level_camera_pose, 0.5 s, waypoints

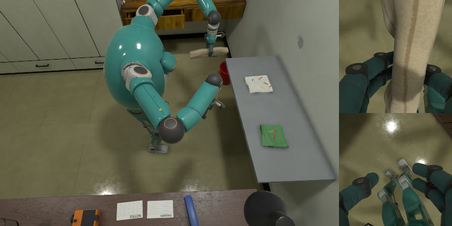R 157 861 541, -1 100 0, -66 -1 -75, 44, tips 0 -31 146, 12 30 147, -12 30 147. L 226 887 1036, 0 100 -1, 4 -1 -100, 18, tips 0 34 145, 12 -1 147, -12 -2 147. Base. Camera 1840, -4 85 53, 100 5 0
R539715385499600500434499425044t500500500i500500500m500500500 L557722509500600499504499400018t500500500i500500500m500500500 B500500500

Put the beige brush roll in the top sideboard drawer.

R539715385499600500434499425045 L556722509500600499504499400003t500491499i500509496m500508496 B478485407
